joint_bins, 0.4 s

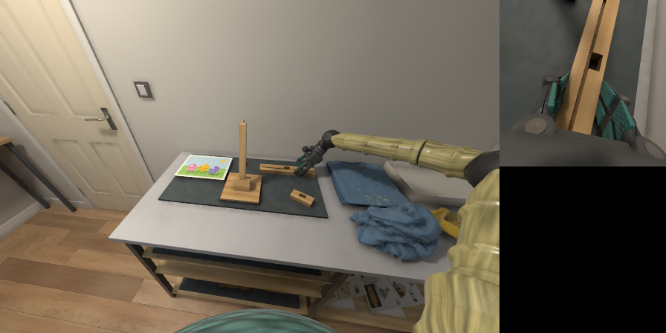R joints 108 62 58 88 129 57 -64, 812 -408 840, 15 52 -84, 96 -29 -1, 55. Torso joints 546. Base. Camera 136 -16 1409, 79 -14 -60, -17 -98 0

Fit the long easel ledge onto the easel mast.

135 128 129 128 129 136 132 102 128 128 128 128
